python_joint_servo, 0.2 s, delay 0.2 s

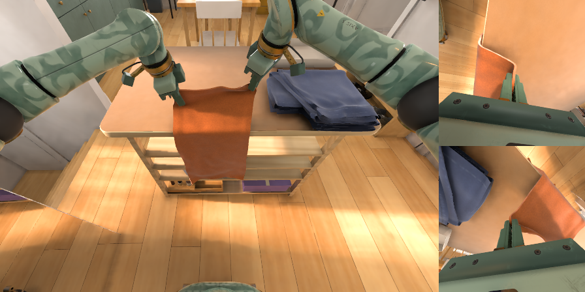R joints 100 22 -72 74 -140 106 144, 674 -101 103, 26 14 -95, -78 61 -13, 4. L joints 98 28 -76 81 109 -100 0, 650 120 65, 21 -19 -96, 97 16 18, 3. Torso joints 182. Base. Head 0 53. Camera 215 0 405, 61 0 -80, 0 -100 0
right.servo_j([1.754, 0.375, -1.256, 1.300, -2.447, 1.857, 2.508])
right.gripper.move(0.004)
left.servo_j([1.709, 0.492, -1.323, 1.419, 1.902, -1.742, 0.004])
left.gripper.move(0.003)
torso.move(0.182)
base.move(0.000, 0.000, 0.000)
head.move(0.001, 0.919)

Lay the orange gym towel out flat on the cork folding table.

right.servo_j([1.755, 0.377, -1.257, 1.303, -2.449, 1.859, 2.510])
right.gripper.move(0.006)
left.servo_j([1.710, 0.494, -1.324, 1.421, 1.903, -1.745, 0.007])
left.gripper.move(0.001)
base.move(0.006, 0.000, 0.000)
head.move(0.001, 0.918)
